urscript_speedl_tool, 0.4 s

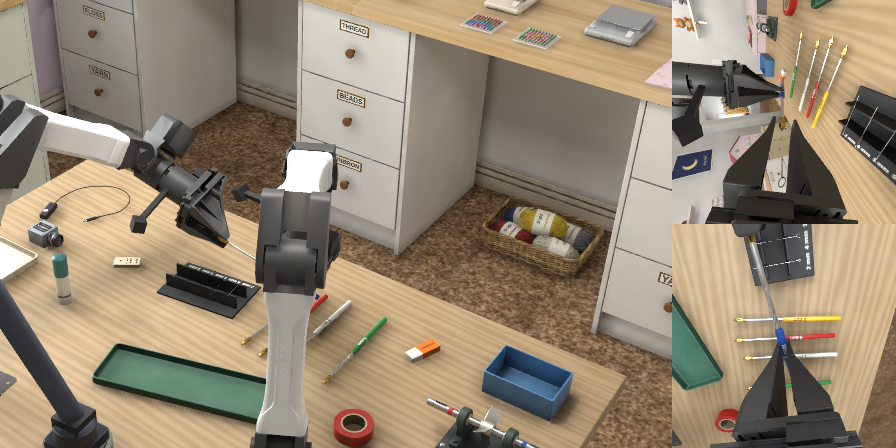R -62 1063 1439, -8 99 12, 41 -8 91, 8. L -159 1035 1482, 84 36 -39, -27 92 27, 20. Camera 1978, 2 56 83, 100 -3 0

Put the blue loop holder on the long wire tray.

speedl(in_tool([0.000, 0.000, 0.000, 0.00, 0.00, 0.00]), a=5) # right
rq_move(255) # right
speedl(in_tool([-0.007, -0.002, -0.003, 0.03, 0.01, -0.99]), a=5) # left
rq_move(186) # left
